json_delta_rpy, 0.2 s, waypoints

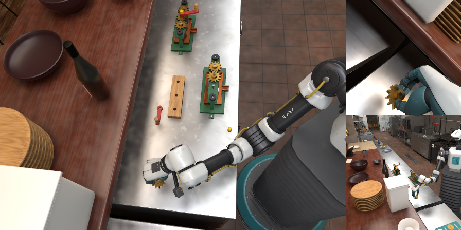R 581 -313 89, 1 0 -100, 88 -47 1, 15, tips 15 30 124, 24 62 125, 5 59 125, -10 43 56, -22 42 51. Base. Camera 561 -38 1078, -16 -43 -89, -84 53 -11

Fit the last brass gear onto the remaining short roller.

{"arm": {"position": {"x": -10.9, "y": 1.9, "z": 3.2}, "rotation": {"roll": -0.1, "pitch": 0.4, "yaw": -0.3}, "grip": 0.01, "thumb": {"thumb_x": 1.8, "thumb_y": 21.5, "thumb_z": -7.2}, "index": {"index_x": -1.9, "index_y": -11.3, "index_z": -3.7}, "middle": {"middle_x": -0.2, "middle_y": -9.8, "middle_z": -4.3}, "ring": {"ring_x": -0.1, "ring_y": 0.3, "ring_z": -0.1}, "little": {"little_x": 0.4, "little_y": 0.0, "little_z": -0.1}}}
